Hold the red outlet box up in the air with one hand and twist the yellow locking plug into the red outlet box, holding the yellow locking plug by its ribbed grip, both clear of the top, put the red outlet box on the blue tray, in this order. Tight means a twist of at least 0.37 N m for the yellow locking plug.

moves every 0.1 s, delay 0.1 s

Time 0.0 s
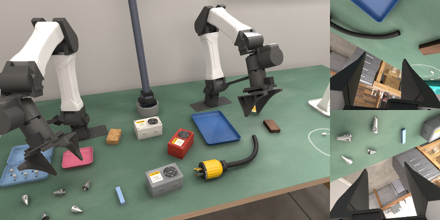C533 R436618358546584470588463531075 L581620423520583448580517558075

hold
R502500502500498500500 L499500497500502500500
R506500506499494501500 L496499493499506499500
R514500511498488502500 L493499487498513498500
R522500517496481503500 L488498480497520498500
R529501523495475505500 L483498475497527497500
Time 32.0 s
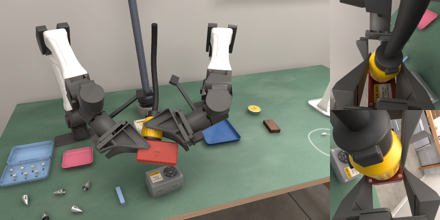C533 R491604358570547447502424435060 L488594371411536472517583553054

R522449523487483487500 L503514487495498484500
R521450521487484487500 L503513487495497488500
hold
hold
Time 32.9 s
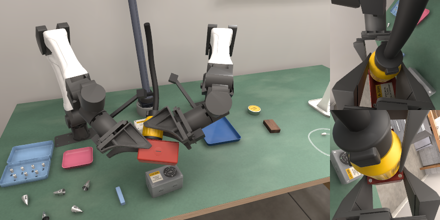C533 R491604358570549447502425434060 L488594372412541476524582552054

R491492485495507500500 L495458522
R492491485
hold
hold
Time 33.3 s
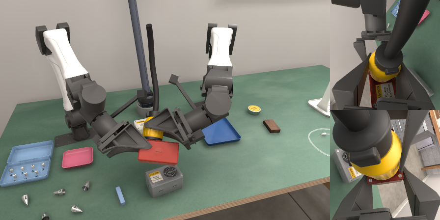C533 R491605358568550447503426433060 L487594373411540476523582553054

R501471490491502493500 L499476511496504504500
R509453495488498487500 L502491502497500500521
R510450496487498486500 L502493500497499499500
R510451495487498486500 L500492502
hold
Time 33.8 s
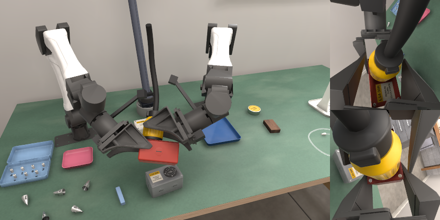C533 R491605359570549448503426433060 L488595372412541475523582553075

hold
L501492502
L502492503
L506490505
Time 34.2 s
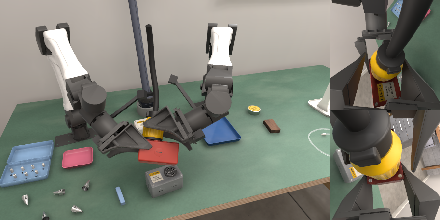C533 R491605359570550448503426433060 L488595372412541475523582553075

L513487508498501500500
L525482511
L534477512498500500500
L532478510
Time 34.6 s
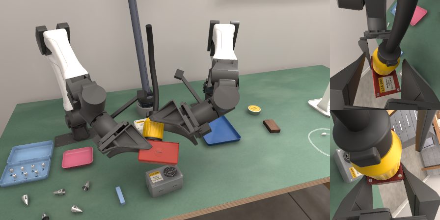C533 R491605359570550448503426433060 L494591375412541475524582552075

L522481508
L511485505
L505488503
hold
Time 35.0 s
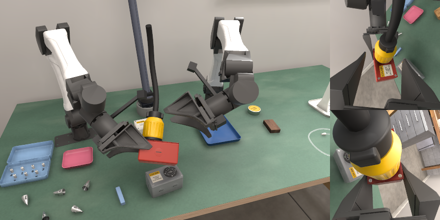C533 R491605359570550448503426433060 L502588377413541474524582552075

L502490503
L503490503
L508492505498498499500
L515495508498495497500
R513449495488497487500 L528500512499491494500
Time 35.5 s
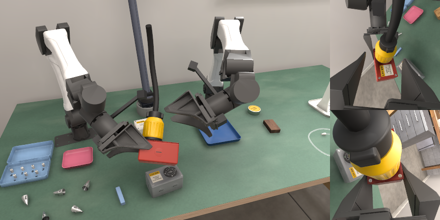C533 R491605359570550448503426433060 L503587377413542473524582551075

R518451499490495487500 L540505515500487492500
R526452505493491488500 L553510521502482489500
R535452512496487489500 L561513526502478487500
R544453521500483490500 L565513528502477486500
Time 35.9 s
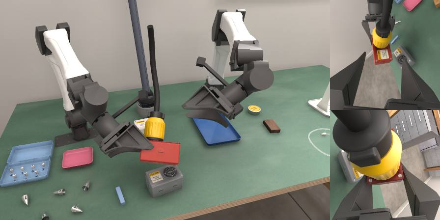C533 R493607361570553452508428431060 L517589382423550460523580556075

R548455529503480490500 L565512528501478486500
R551457535505478490500 L564512528502478486500
R551460539507477491500 L564513529502478486500
R552462543509476492500 L564514530502477486500
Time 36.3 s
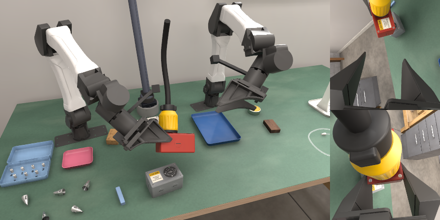C533 R504609374573564476528441424060 L542593393449563441518575564075

R552464545510476492500 L565514531502477486500
R551464545511476491500 L565514530502477486500
R550465546513476491500 L565514529502477486500
R550466547515476492500 L565514529502477486500
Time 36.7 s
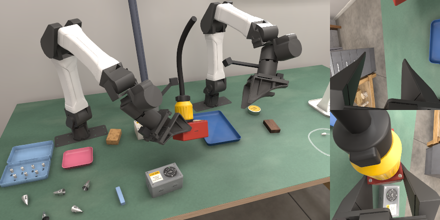C533 R517611391568573509553460426060 L567598404482571432511571570075

R549466547516477492500 L564512528502478486500
R548467549517476492500 L566511529501478486500
R545469551518476493500 L565510528501478486500
R542471551519477493500 L558508527501480487500
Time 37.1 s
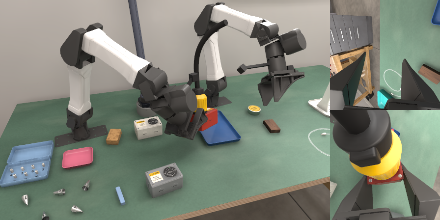C533 R531612408554575539574480436060 L593603415516573433501567574075

R539472550521479493500 L549507525501483489500
R535475546521481493500 L536508519502487492500
R530479542520483493500 L525509512502491496500
R524484534517487493500 L513507506
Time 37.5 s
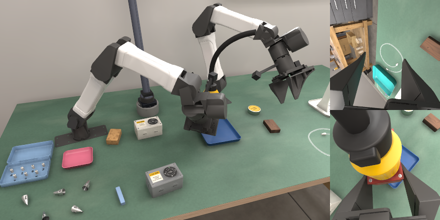C533 R542616424534569564589498455060 L612606424540570441493566575075

R519487528516490492500
R514488520514493491500 L502505502501499500500
R511487515513496490500
R510480511512498490500
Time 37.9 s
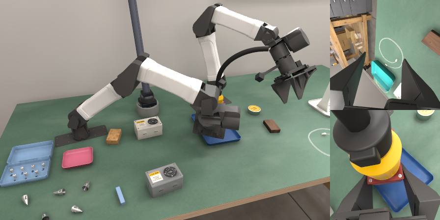C533 R547625433522565573594506466060 L614606426543570443491566575075

R509473507 L502503501
hold
hold
hold
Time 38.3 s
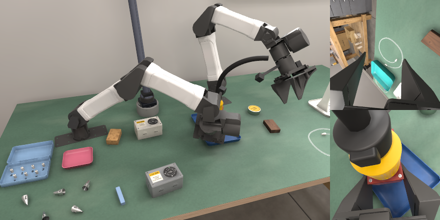C533 R548630433521565573594507467060 L615607426543570443491566575075

R509463501 L502503501
R510463495512500488500
R512467493
R512472492511501488500
R511477496
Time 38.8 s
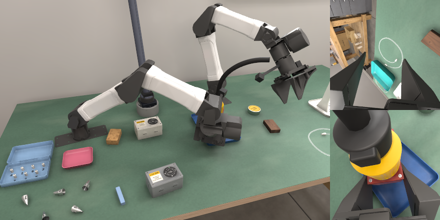C533 R548631430521564574594508467060 L615607426543570443491566575075

R509478501
R508476505
R507475505510499491500
R504487503507500495500
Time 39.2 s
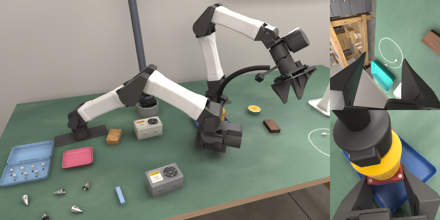C533 R549636428523564573594506466060 L615607426543570443491566575075

R501501502503500499500
R501503501501500500500
R500503500
hold
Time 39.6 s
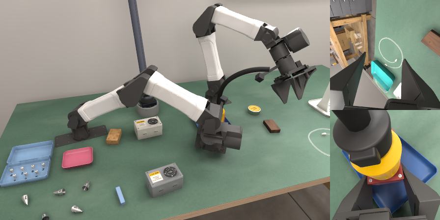C533 R549637428523564574594506466060 L615607426543570443491566575075

hold
R500503501501499501515
hold
R501503500501500500500
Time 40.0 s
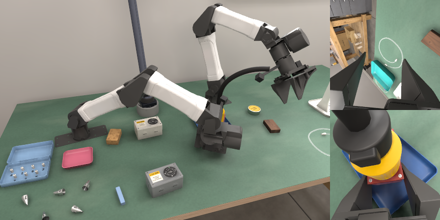C533 R549637428523563574594506466073 L615607426543570443491566575075

hold
R500502500
R499495498500500500500
R500487496499500499500
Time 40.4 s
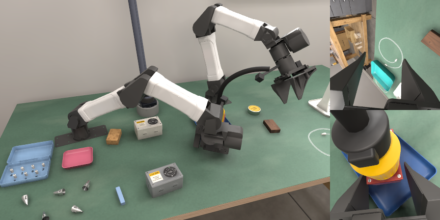C533 R549636428523563574594506466075 L615607426543570443491566575075

R499479490499500498500
R498473484498500497500
R496467478497501494500
R494463476496501492500
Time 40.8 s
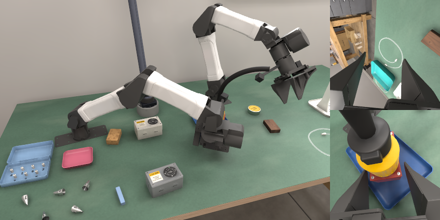C533 R549632425523564574594506466075 L615607426543570443491566575075

R492460477495500491500
R493459479494499491500
R494464483495500491500
R496471488496500492500
